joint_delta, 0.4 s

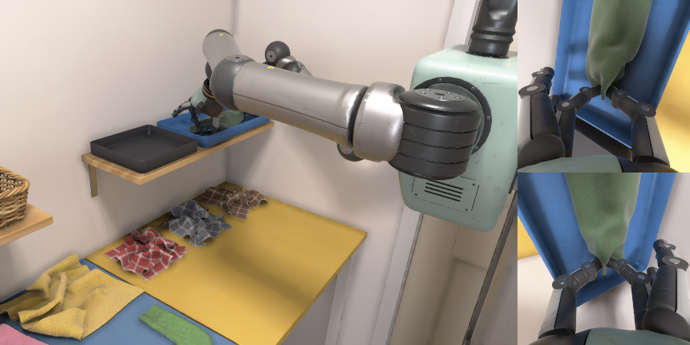R joints 46 5 9 82 -11 -98 0, 757 -328 1140, 49 -6 -87, 87 3 49, 1, tips 0 -10 144, 23 78 145, 0 8 146, -23 77 145. L joints 90 0 -83 52 -61 -16 142, 759 -105 1139, 50 -30 -82, -87 -18 -46, 0, tips 0 10 144, 23 -78 145, 0 -8 145, -23 -78 145. Torso joints 856. Base. Camera -24 854 1549, 47 -79 -41, -84 -54 8

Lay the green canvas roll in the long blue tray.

R521503494462504475503499t500520489i500500500m500469482r500500500 L506473502430479549466499t500482491i500500499m500527484r500500500 B500500500
